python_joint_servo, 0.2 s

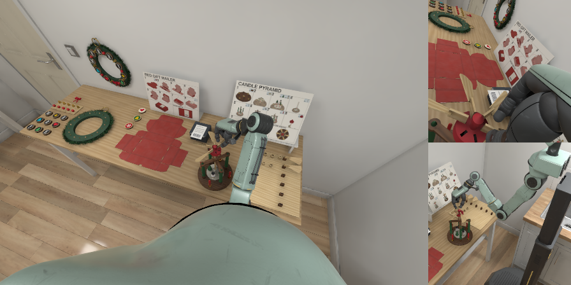R joints 1 19 114 39 -107 -29, 565 138 298, -9 16 -98, 61 79 7, 6, tips 20 39 149, 21 74 150, 8 53 84, -13 48 78. Torso joints 784. Base. Camera 100 22 936, 57 18 -80, 30 -95 0
arm.servo_j([0.015, 0.336, 1.986, 0.684, -1.870, -0.509])
arm.gripper.move(0.006)
arm.move_thumb(0.020, 0.039, 0.149)
arm.move_index(0.021, 0.074, 0.150)
arm.move_middle(0.008, 0.053, 0.084)
arm.move_ring(-0.013, 0.048, 0.078)
torso.move(0.784)
base.move(0.000, 0.000, 0.000)

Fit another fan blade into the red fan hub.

arm.servo_j([0.030, 0.362, 1.999, 0.693, -1.905, -0.481])
arm.gripper.move(0.005)
arm.move_thumb(0.020, 0.039, 0.148)
arm.move_index(0.021, 0.073, 0.150)
arm.move_middle(0.008, 0.054, 0.087)
arm.move_ring(-0.013, 0.048, 0.079)
